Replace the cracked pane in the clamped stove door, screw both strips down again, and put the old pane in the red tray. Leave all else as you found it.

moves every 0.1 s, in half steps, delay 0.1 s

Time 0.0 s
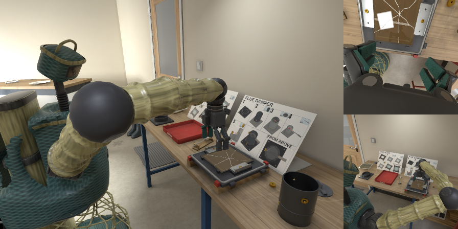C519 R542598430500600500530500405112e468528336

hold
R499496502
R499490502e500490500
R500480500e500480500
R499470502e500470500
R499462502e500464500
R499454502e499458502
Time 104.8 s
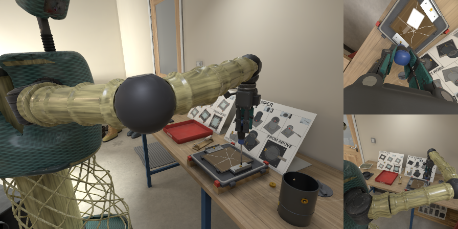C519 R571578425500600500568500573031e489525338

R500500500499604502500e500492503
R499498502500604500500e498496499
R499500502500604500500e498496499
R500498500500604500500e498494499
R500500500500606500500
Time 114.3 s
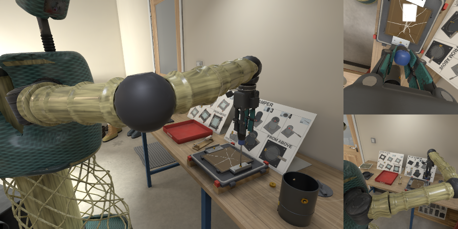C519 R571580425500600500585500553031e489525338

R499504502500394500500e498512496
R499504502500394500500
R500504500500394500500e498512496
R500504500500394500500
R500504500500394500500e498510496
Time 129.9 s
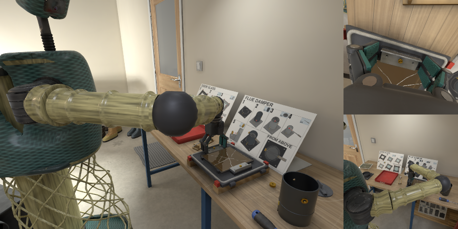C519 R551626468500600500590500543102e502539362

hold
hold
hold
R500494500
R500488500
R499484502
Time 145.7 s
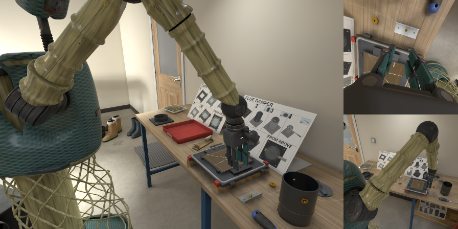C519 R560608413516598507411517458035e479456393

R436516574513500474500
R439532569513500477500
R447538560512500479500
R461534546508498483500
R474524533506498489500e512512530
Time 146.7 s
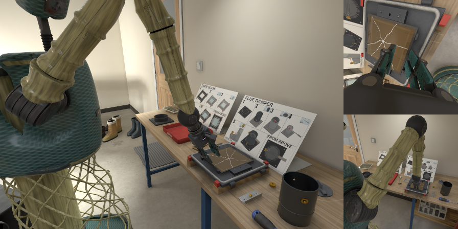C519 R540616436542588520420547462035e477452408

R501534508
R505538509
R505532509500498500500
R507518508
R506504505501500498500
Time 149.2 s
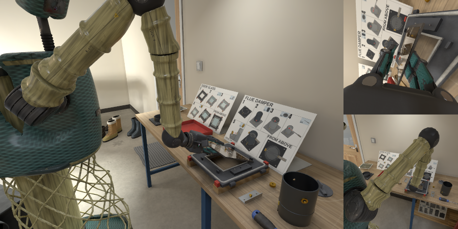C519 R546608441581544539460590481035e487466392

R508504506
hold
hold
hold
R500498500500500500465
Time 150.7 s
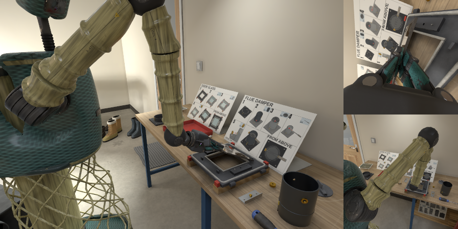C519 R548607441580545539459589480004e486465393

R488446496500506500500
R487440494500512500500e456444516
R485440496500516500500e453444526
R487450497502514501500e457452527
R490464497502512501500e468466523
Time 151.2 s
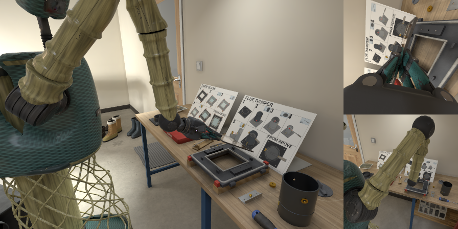C519 R544592440583546531457589484004e476452396

R494482498e484482513
R500492500e497496503
Re501502498
R500498500
hold
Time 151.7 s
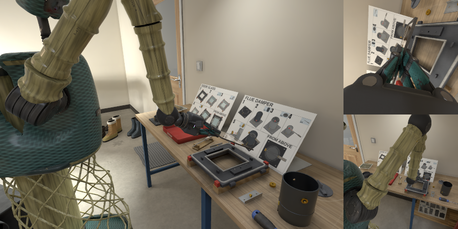C519 R544589440584547528455588486004e471447399

B500500506
B500500518
B500500531
R501500506 B500500543
B500500553
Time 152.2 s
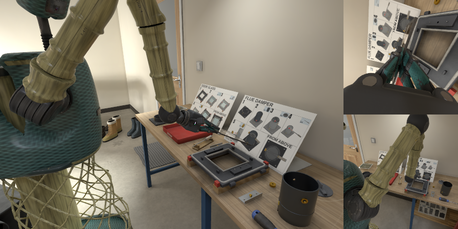C519 R545589452582547534456588483004e474447404

R499498504 B500500562
B500500569
B500500574
R497498503 B500500577
B500500577
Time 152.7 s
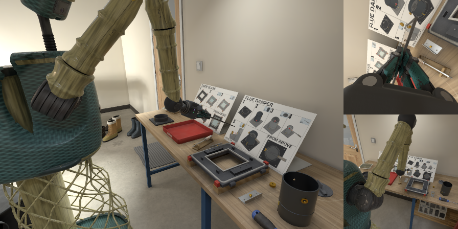C519 R542589499571547553462588473004e485447434

B500500574
B500500570
B500500563
R500496497 B500500554
B500500543
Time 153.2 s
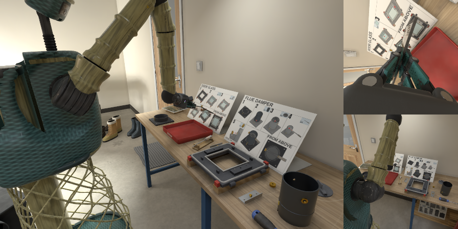C519 R527589544555547569470588464004e489447468

R500498497 B500500532
R500498497 B500500519
R501498496
R501498496501500498500
hold
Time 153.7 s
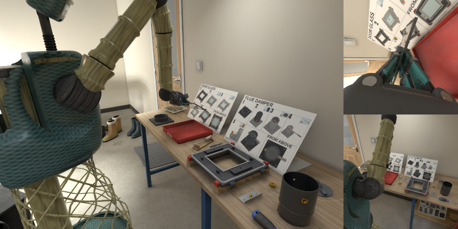C519 R520589557549547574473588462004e488447481

hold
hold
R497502495500508500500
R492508488499518502500
R486512486497526503500
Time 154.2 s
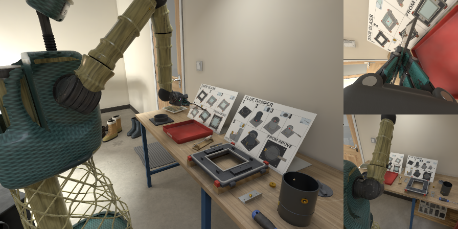C519 R520590556552547571471588462004e487447482

R483516483496532505500
R482518481496536505500e436498570
R481520479493538505500e432500571
R479518481493536505500e438502561
R481516482496532505500e446504551
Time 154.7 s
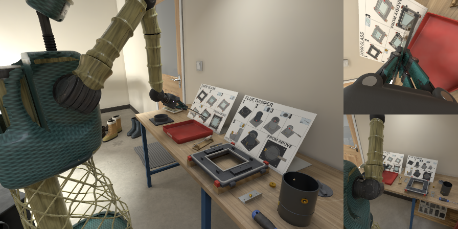C519 R515595551568554549456584469004e473446498

R487514484497526503500e457504540
R490508490499518502500
R495504496
hold
hold
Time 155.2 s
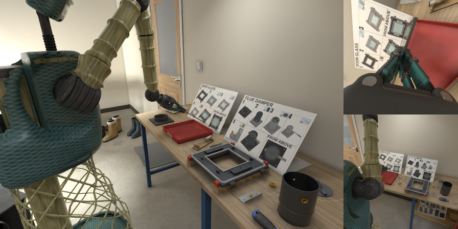C519 R513598549574557536449582476004e464447507

hold
R501516506
R502534510
R508550512498502499500
R510552510
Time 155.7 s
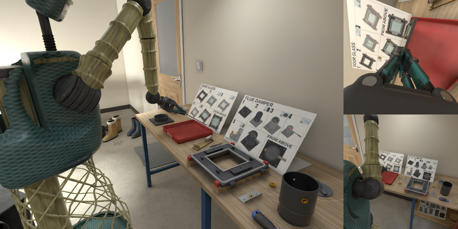C519 R514603550574557535449582476004e466451510

R507542508501500498500e520540529
R503528505
R503518505
R503516503
R505514504
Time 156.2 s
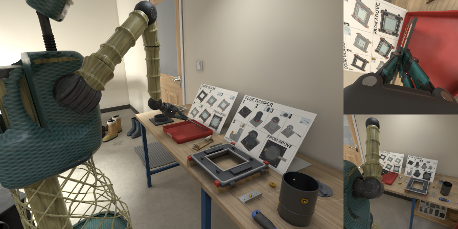C519 R516613552574557535448582476004e472460516

R505514504
hold
hold
hold
R497498500
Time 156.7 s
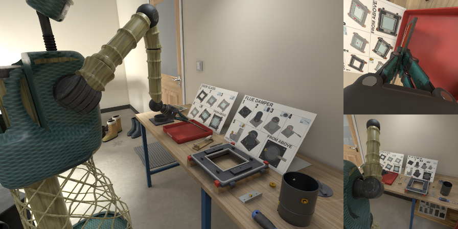C519 R517616552574557535448582476004e473463518

hold
hold
R500498500500500500529
hold
hold
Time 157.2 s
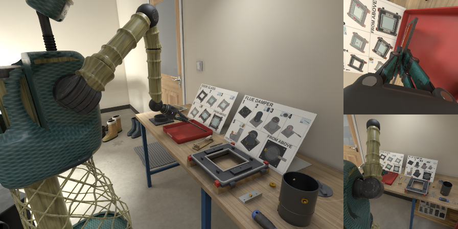C519 R517616552574557535448582476014e473463517

hold
hold
hold
R498502499497500503500
R496504499494500511500
R494506498491500518500
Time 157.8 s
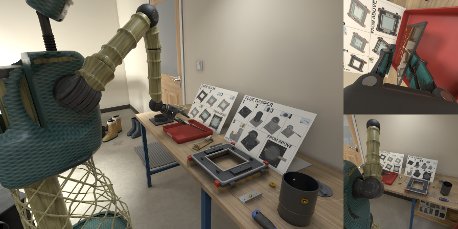C519 R516616552574558535448581475035e474463517

R494510495486500527500
R491514495484500533500e498470473
R491514495485500534500e489474481
R488518496485500534500e484482495
R488524493482500535500e475490508
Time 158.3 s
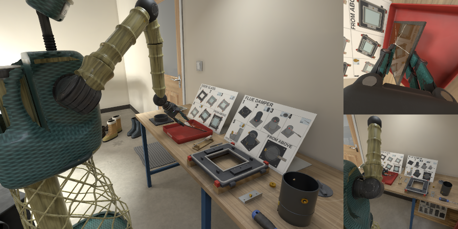C519 R515619552557578527430563467035e474457511

R489528494484502533500e468500523
R489534494483502530500e466512536
R488536496487500526500e474522538
R490538497493500518500e492526532
R492536494495500509500e507526521
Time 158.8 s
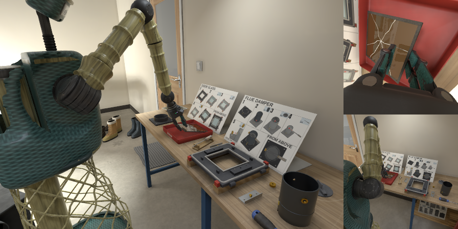C519 R511628550532594515415535460035e467459518

R491528495e514520508
R491514498
R487504494
R487500494
hold
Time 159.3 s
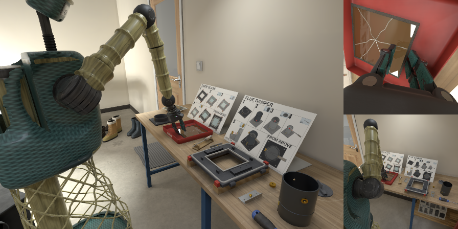C519 R509634549528595513414531460035e469463520

hold
hold
R500476500
R502450501500498500500
R502430517503490500500
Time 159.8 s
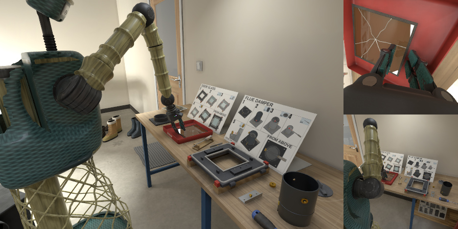C519 R508631549528595513414531460035e468461520

R503428541506480499500
R508450573508466499500
R511478598510452498500
R512492610512446497500
R511496611514446498500
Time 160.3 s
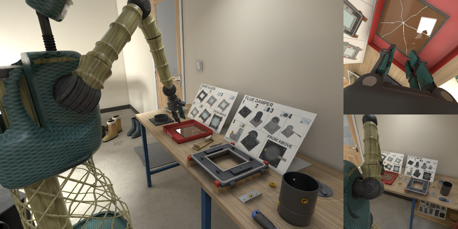C519 R510618566524593527430536438035e465453513

R512494610514446498500
R509494610514446498500
R510494608515446497500
R512494610515446497500
R512494610515446497500
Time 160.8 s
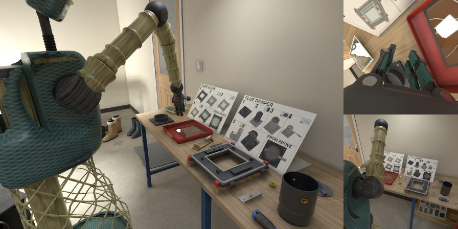C519 R513616595508588546468546417035e486463506

R509496610517446498500
R509496610516444500500
R510494608514446498500
R510494608515446497500
R508494609517446498500
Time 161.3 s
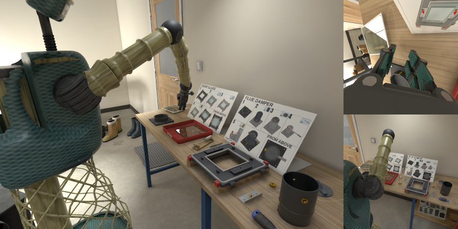C519 R517614624484583554512556418035e502484506

R510496603516448500500
R510496596514454498500
R507498575512464497500
R503498551508474499500
R501498524506488499500
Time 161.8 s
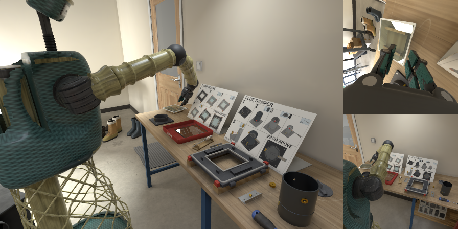C519 R519613648463577551544563436035e506512517

R500500510
hold
hold
R496520502500498500500
R495542503
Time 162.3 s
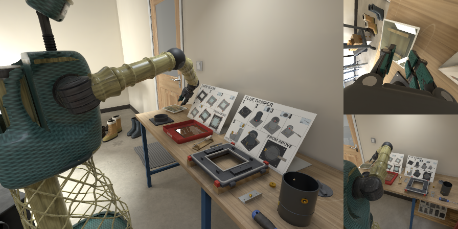C519 R520613650461577551546564439035e506516519

R492554509
R490550515
R487546516
R486544514
R489536514
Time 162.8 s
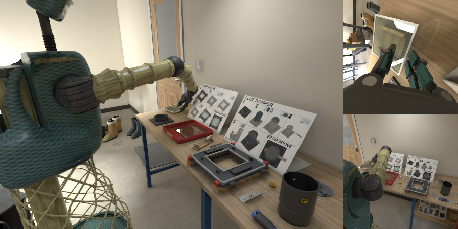C519 R517626654461577551547564439035e504527523

R489526514
R490520512
R487518513
R491510508
hold
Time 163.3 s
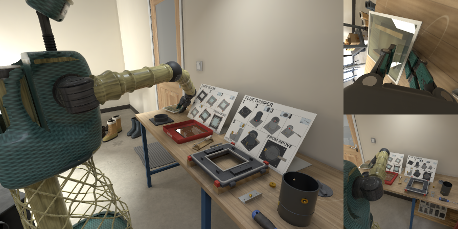C519 R514633657461577551547564439035e501534527

hold
hold
R500500500500500500465
hold
hold
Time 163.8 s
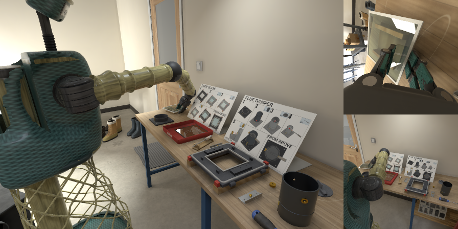C519 R514633657461577551547564439030e500534527

hold
hold
R500504500
hold
hold
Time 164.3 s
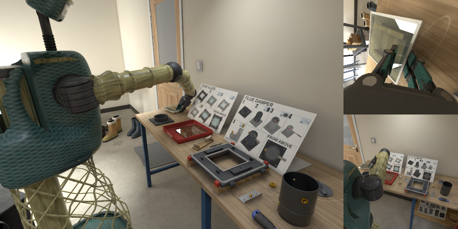C519 R514633657460575552546566440026e501535527

hold
R500484500500502500500
R500462500503502503500
R497448503506500505500
R494448508506500505500
R490450512506500505500
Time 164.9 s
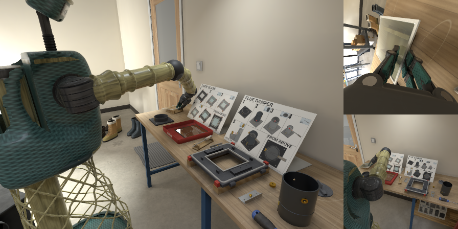C519 R514626657458572555544570443016e504531524

R487450516506500505500
R486450517506500505500
R487448516506500505500
R491436508
R498426496502504501500
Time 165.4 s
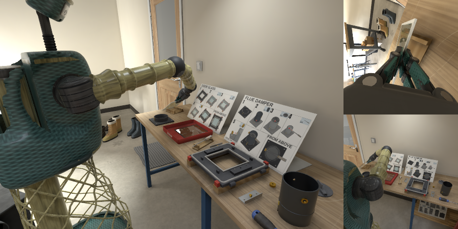C519 R511612662454565560540576449004e505527522

R502430466503512500500
R506448428504520501500
R509464402506526502500
R510476392505530504500
R508484391505530504500
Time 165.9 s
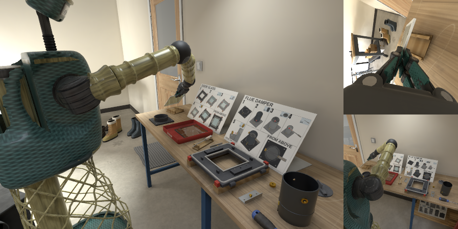C519 R512598649464563569532578446004e514506505

R508486391506530502500
R511484391506530502500
R512484389506530502500
R511486391506530502500
R510486392506530502500
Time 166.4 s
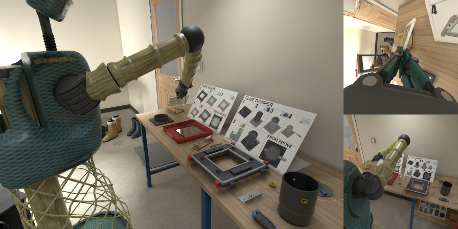C519 R514594619486558580514581443004e525493473

R511484394504530501500
R511486394504530501500e516492400
R511486396506530502500e515500402
R510488405506528502500
R508490427504522501500
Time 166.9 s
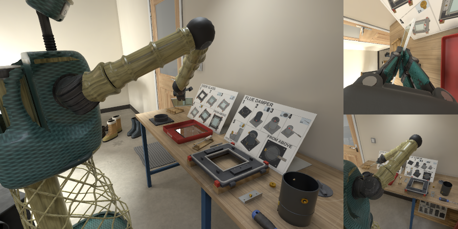C519 R516590590511555583496584445004e530490445

R504494450503514500500
R503498477503506500500
hold
hold
hold
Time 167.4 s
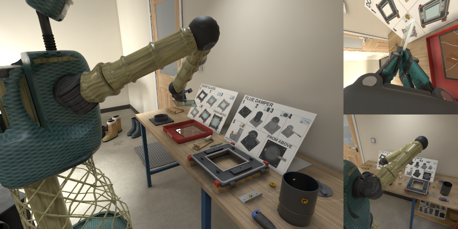C519 R517589577520553582489585448004e531491434

hold
hold
R497496503
hold
hold
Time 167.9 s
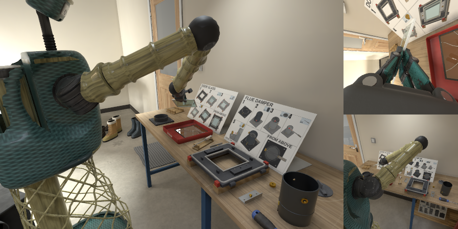C519 R518589578520553582489585448004e531491434

R499498502503500500500
hold
hold
R500498497 B500500498
B500500489
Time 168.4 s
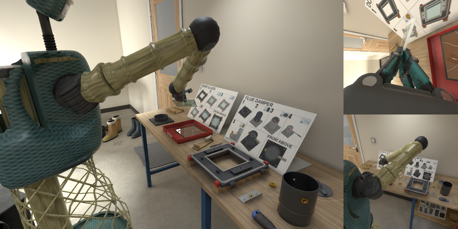C519 R518589578520553583489585448004e531491434

B500500476
B500500463
R501496496 B500500451
B500500441
R500496497 B500500434
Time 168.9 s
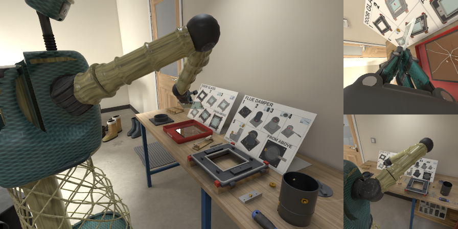C519 R529589561529553580484585450004e527491416

R500498497501502498500 B500500428
B500500425
B500500423
B500500424
B500500428
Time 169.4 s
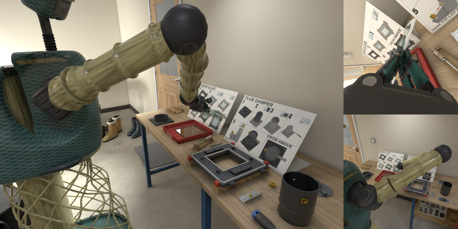C519 R549589512550553569471585456004e508491373

B500500434
B500500442
B500500452
R499498504 B500500463
B500500476
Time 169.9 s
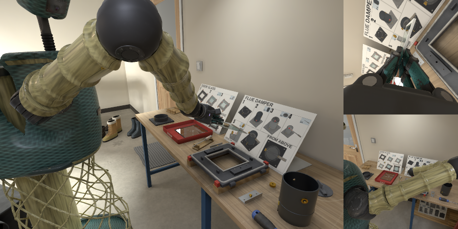C519 R554589467564553556462585464004e483491342

R499498504 B500500489
R501498506
hold
R499498502501498498500
hold
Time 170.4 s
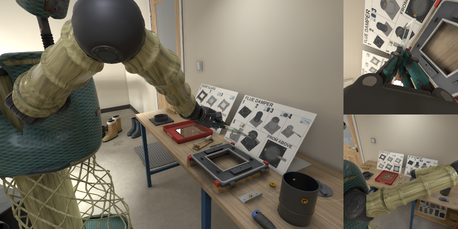C519 R555589459567553552460585466004e478491337

hold
hold
R497474500
R497446497501502498500
R495416493
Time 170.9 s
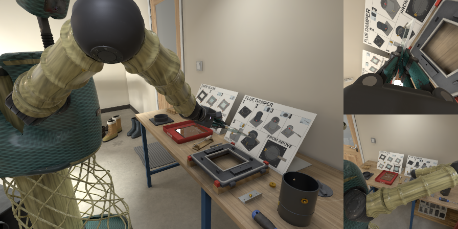C519 R554587459566552553460585466004e477490336

R494398495501502498500
R495388493
R495386493500504497500
R493388487501506498500
R486394476501510498500
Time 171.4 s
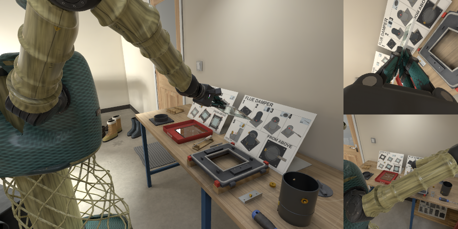C519 R553561457567552552460585467004e463467339

R474418456503516497500
R464454440504520495500
R465518441504520495500
R475574454504516498500
R487606472503510500500
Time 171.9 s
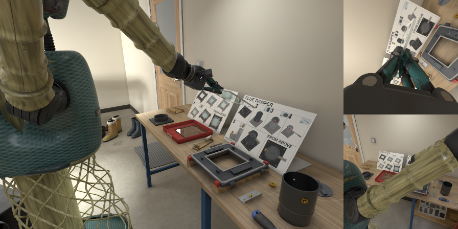C519 R545546445575550543457587474004e446455335

R493612487
R491610492501502498500
R491608492501502498500
R495608493500502500500
R497608497
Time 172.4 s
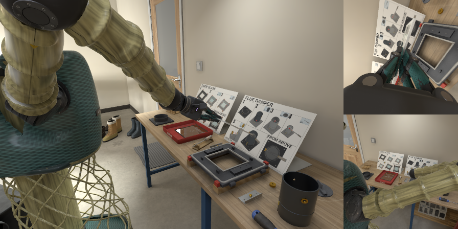C519 R543575440578549539456587478004e461480326

R500592500501500498500
R503572503
R507554503
R508540506
R505520504
